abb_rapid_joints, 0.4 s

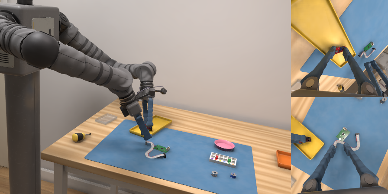R joints 91 38 -113 102 -134 54 37, 615 -118 64, 44 24 -86, 47 -88 0, 30. L joints 46 27 -51 91 -150 94 46, 595 69 29, 20 -38 -90, 42 -80 43, 26. Camera 758 -1159 548, -15 94 -30, 98 18 10
T_ROB_R: MoveAbsJ [90.6,37.8,-112.7,102.3,-133.7,53.8,37.3], vmax, fine, tool0;
T_ROB_R: g_MoveTo 30.3;
T_ROB_L: MoveAbsJ [46.4,26.5,-50.6,91.1,-150.4,94.3,45.6], vmax, fine, tool0;
T_ROB_L: g_MoveTo 26.0;

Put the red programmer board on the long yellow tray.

T_ROB_R: MoveAbsJ [96.0,45.2,-113.1,106.3,-127.2,54.6,29.7], vmax, fine, tool0;
T_ROB_L: MoveAbsJ [50.8,29.8,-53.5,93.3,-146.3,95.3,47.5], vmax, fine, tool0;
